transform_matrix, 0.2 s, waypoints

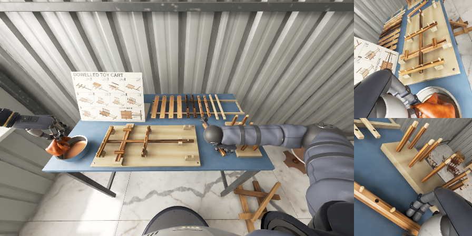R 413 -275 16, 0 0 -100, 22 -97 0, 27, tips 15 26 124, 23 68 125, 6 67 125, -10 40 66, -21 39 60. L 484 485 138, 0 0 -100, -32 95 0, 0, tips 14 -39 125, 20 -51 126, 4 -49 126, -12 -46 122, -28 -88 110. Base. Camera 130 -9 580, 68 -8 -73, -11 -99 0
right matrix: 0.975 0.224 0.000 0.413 0.224 -0.975 -0.002 -0.275 0.000 0.002 -1.000 0.016; gripper: 0.027; thumb: 0.015 0.026 0.124; index: 0.023 0.068 0.125; middle: 0.006 0.067 0.125; ring: -0.010 0.040 0.066; little: -0.021 0.039 0.060
left matrix: -0.949 -0.316 -0.002 0.484 -0.316 0.949 0.002 0.485 0.002 0.002 -1.000 0.138; gripper: 0.000; thumb: 0.014 -0.039 0.125; index: 0.020 -0.051 0.126; middle: 0.004 -0.049 0.126; ring: -0.012 -0.046 0.122; little: -0.028 -0.088 0.110
base: 0.000 0.000 0.000

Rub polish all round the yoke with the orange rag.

right matrix: 0.975 0.223 0.001 0.413 0.223 -0.975 -0.002 -0.275 0.001 0.002 -1.000 0.016; gripper: 0.025; thumb: 0.015 0.028 0.124; index: 0.023 0.067 0.125; middle: 0.006 0.065 0.125
left thumb: 0.018 -0.069 0.111; index: 0.019 -0.033 0.118; middle: 0.005 -0.041 0.121; ring: -0.012 -0.047 0.122; little: -0.028 -0.089 0.110
